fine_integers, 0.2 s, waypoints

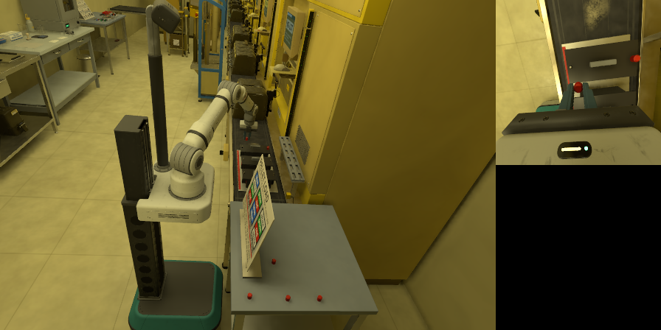R 353 650 142, 0 19 -98, 100 -2 -1, 16. Base. Camera 209 -997 1048, 9 82 -56, 99 -3 10
35298,64953,14248,-21433,-20974,-1929,1647,0,0,0

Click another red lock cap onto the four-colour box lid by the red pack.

33465,68720,8835,-21010,-21282,-1988,845,11,1,-1
